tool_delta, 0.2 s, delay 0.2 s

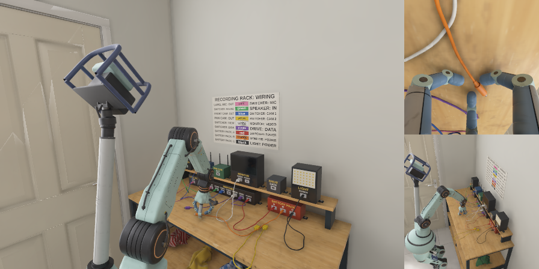R -33 626 1074, -13 99 6, -95 -11 -30, 31, tips 0 -23 132, 21 12 132, -20 12 133. Base. Camera 628, -1 15 99, 100 5 0

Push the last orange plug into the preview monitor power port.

R500501501500500500487t500506500i494497500m507496500 B500500500
